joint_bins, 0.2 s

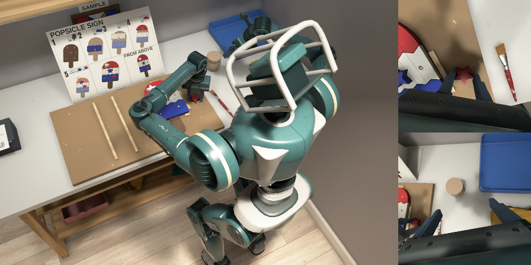R joints 59 57 -42 122 -117 96 45, 479 -256 160, 50 5 -87, 9 -100 0, 110. L joints 76 10 -81 88 -103 96 33, 439 -22 35, -1 0 -100, -69 -72 0, 40. Torso joints 363. Base. Camera -318 565 1158, 44 -36 -82, -59 -81 4

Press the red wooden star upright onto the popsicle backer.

128 128 128 128 128 128 128 255 128 128 128 128 128 128 128 68 128 128 128 128
